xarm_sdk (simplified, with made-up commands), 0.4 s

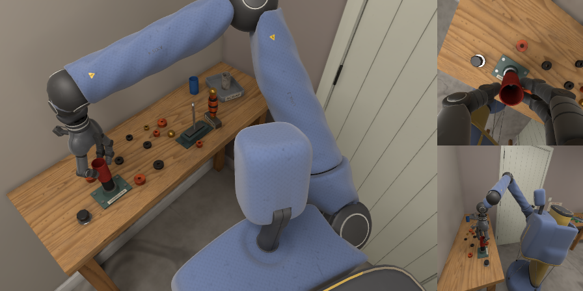R 532 291 151, 1 0 -100, 79 -61 1, 32, tips 0 -28 176, 15 27 177, -15 27 178. Base. Camera -118 190 881, 60 -28 -75, -41 -91 2
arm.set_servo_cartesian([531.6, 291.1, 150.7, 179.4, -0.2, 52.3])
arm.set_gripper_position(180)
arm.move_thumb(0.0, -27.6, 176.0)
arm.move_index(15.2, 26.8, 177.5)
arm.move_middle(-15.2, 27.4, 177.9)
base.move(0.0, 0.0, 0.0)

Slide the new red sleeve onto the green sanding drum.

arm.set_servo_cartesian([531.3, 291.0, 139.2, 179.5, -0.2, 52.2])
arm.set_gripper_position(96)
arm.move_thumb(0.0, -15.0, 171.9)
arm.move_index(15.2, 17.4, 175.0)
arm.move_middle(-15.2, 17.2, 175.1)
base.move(0.1, 0.0, 0.0)
